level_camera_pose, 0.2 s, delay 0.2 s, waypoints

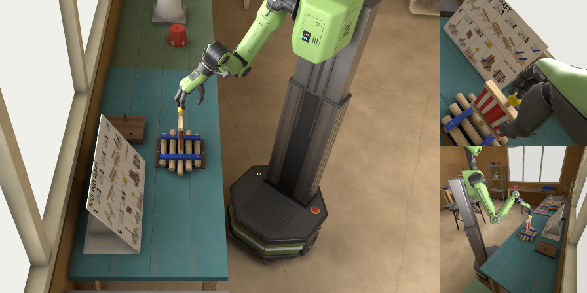R -7 1207 1366, 0 100 0, -90 0 -43, 49, tips 16 15 124, 24 79 126, 6 79 125, -10 40 66. Base. Camera 1482, 6 72 69, 100 -8 0
R498802591500600500410500457049t500500500i500500500m500500500r500500500 B500500500

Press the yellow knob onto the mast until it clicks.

R499800591501600500410500457049t500499500m501501501r500500499
